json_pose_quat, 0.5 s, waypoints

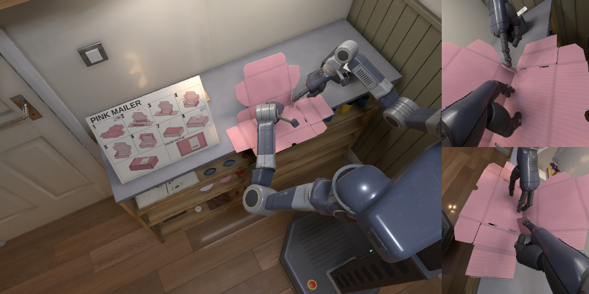R 555 -92 896, -10 -25 -96, 37 89 -26, 0, tips 28 83 88, 27 143 98, 6 40 64, -9 38 58, -21 38 54. L 542 116 856, 1 0 -100, -64 77 -1, 52, tips 15 -37 119, 21 -106 124, 2 -103 125, -9 -37 58, -21 -38 54. Base. Camera -21 584 1961, 44 -17 -88, -43 -90 -4
{"right": {"position": [0.555, -0.092, 0.896], "rotation": [0.025, -0.191, -0.972, 0.131], "gripper": 0.000, "thumb": [0.028, 0.083, 0.088], "index": [0.027, 0.143, 0.098], "middle": [0.006, 0.040, 0.064], "ring": [-0.009, 0.038, 0.058], "little": [-0.021, 0.038, 0.054]}, "left": {"position": [0.542, 0.116, 0.856], "rotation": [0.005, -0.339, 0.941, -0.002], "gripper": 0.052, "thumb": [0.015, -0.037, 0.119], "index": [0.021, -0.106, 0.124], "middle": [0.002, -0.103, 0.125], "ring": [-0.009, -0.037, 0.058], "little": [-0.021, -0.038, 0.054]}, "base": [0.000, 0.000, 0.000]}

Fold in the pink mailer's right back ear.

{"right": {"position": [0.578, -0.069, 0.881], "rotation": [0.025, -0.191, -0.973, 0.130], "thumb": [0.028, 0.084, 0.088], "index": [0.031, 0.146, 0.093], "little": [-0.021, 0.037, 0.055]}, "left": {"position": [0.541, 0.116, 0.849], "rotation": [-0.004, -0.340, 0.940, 0.012], "gripper": 0.053, "middle": [0.001, -0.104, 0.126], "ring": [-0.010, -0.037, 0.058], "little": [-0.020, -0.038, 0.055]}}
